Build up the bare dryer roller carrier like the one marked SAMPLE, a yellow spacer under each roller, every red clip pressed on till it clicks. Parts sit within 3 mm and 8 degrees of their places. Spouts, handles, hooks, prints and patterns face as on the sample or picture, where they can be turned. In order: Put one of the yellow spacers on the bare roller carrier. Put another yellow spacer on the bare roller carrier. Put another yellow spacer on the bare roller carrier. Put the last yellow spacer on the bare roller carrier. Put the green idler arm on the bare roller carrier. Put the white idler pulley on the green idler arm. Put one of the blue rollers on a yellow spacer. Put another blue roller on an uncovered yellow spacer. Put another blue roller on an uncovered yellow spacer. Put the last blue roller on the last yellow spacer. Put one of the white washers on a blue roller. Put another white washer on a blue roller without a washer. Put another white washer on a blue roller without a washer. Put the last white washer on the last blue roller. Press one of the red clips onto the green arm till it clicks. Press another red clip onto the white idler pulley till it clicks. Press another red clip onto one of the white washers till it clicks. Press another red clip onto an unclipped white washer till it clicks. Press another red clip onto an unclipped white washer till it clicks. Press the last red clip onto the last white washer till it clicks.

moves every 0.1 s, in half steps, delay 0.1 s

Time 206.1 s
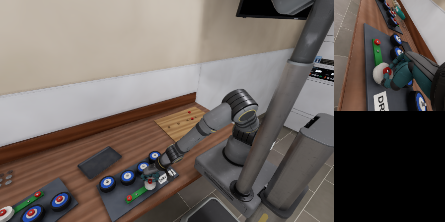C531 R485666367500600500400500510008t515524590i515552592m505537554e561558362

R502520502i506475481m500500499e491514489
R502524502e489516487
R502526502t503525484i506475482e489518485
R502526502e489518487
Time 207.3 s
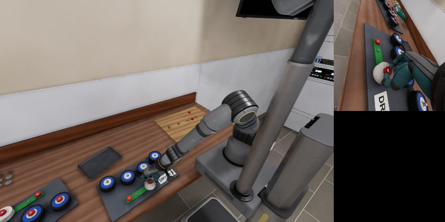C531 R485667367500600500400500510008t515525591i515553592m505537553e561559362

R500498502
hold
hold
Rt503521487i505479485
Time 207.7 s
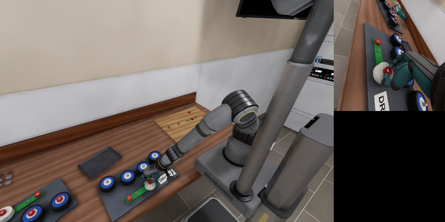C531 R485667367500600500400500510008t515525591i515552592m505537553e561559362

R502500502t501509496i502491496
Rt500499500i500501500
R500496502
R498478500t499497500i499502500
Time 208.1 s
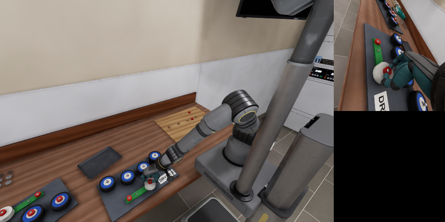C531 R485667367500600500400500510009t515524591i515553593m505537553e561559362

R490460495500502500500t499497500i499502500
R466450476498508500500t499495499i499506499m500500501
R439458456500518500500t499491501i499510499m500499505
R414478435500528500500t499494500i499508499m500500505
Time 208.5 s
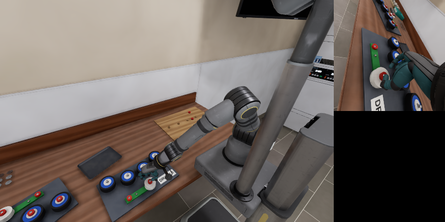C531 R482661364500600500401500512015t514520591i514558592m505537553e562557364

R403502424500532500500m500500505e455568451
R414530431500528500500m500500505e447580453
R433548448498520500500t500500499e450580463
R460556470m500500503e464568470
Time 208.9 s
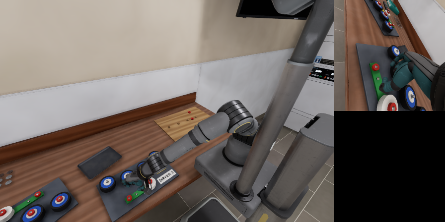C531 R467662352501600501404501528023t513515591i513564592m505537560e556566357

R481550487e479550479
R494532498500500502500e489528489
R500514502500500502500e496512496
hold
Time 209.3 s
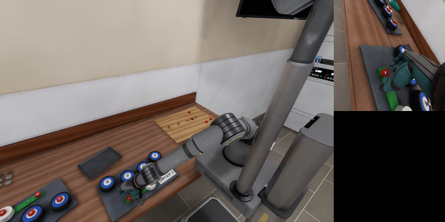C531 R463670349500600500405500531023t513515590i513564592m505537562e552575353

hold
hold
R502504502t500502500i500497500
R504510502t501504500i501495500
Ri501495500
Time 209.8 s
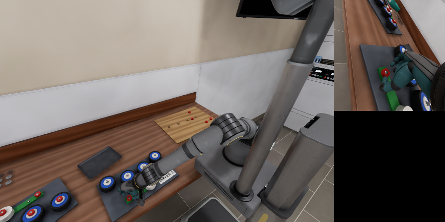C531 R463670349500600500405500532023t513515590i513564592m505537562e552575353

Ri501495500
Rt500503500i500495500
Ri500495500
Rt500503500i500495500
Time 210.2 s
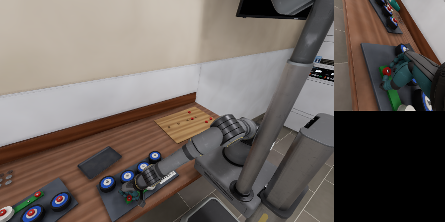C531 R464671349500600500405500532015t514519590i514557592m505537562e551576352

Rt500503500i500495500
Rt500503500i500499500
Rt501503500
Rt500499500i500498499
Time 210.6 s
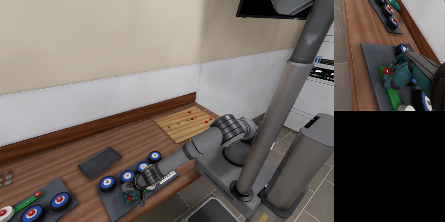C531 R464671349500600500405500532009t514523591i515554592m505537562e551576352

Rt500501499i501495498m500500499
Rt500503498i501493497m500500497
Rt500504498
Rt500505499i501493498m500500497
Rt500503499i501494498m500500497
Rt500501500i500496499
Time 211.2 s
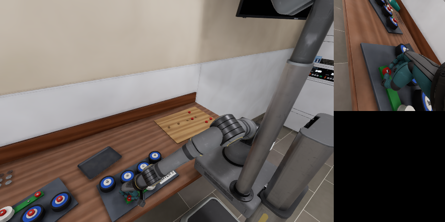C531 R464671349500600500405500531008t514524590i515553592m506537559e551576352

Ri501496498m500500497
R500498502t501502499i501495498
R500496502t501503499
Ri501494497m500501498
Rt500501499i501496498
Rm500500501
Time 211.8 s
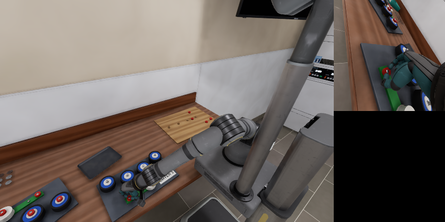C531 R464671349500600500405500531009t514524591i515553592m506537555e551576353

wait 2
Ri500498499
R502500502t500501500i499500500m500501499
Rt500499500i500501500
R502496502t500498500i500502500m500500499
R500478502t500497500i500503500
R502458506t500496500i500503500
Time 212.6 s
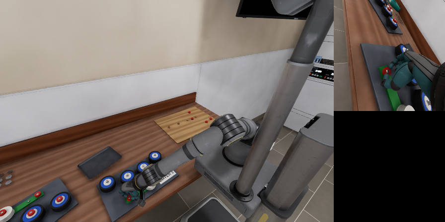C531 R464671349500600500405500531011t514522591i515554592m506538555e552576352

R509440519500502500500t499492500i499509499m500499503
R522434539t499494500m500500505
R540446570500504500500m500500505
R556464595500508500500m500500504
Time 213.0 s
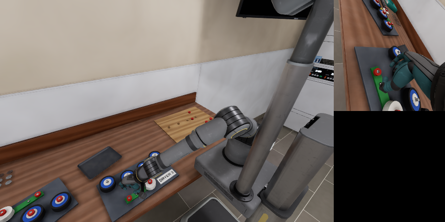C531 R466661353500600500405500532022t513515591i514562591m506537558e554570355

R567484614500510500500m500500503
R572496622500512498500
R572502626500512498500
R572504626500512498500
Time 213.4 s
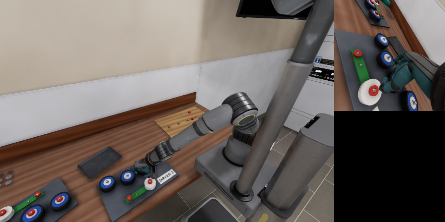C531 R476658371500600500407500537023t513515590i514564591m506537562e560560360

R572504626500514500500
R574504626500516500500
R574504624500516500500
R574504624500516500500
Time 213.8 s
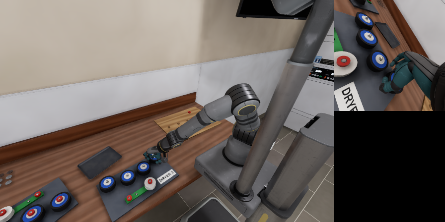C531 R488659392500600500411500545023t513515590i514564591m506537562e563555366

R572504624500516498500
R572504626500518498500
R572504626500518498500
R574504626500518500500
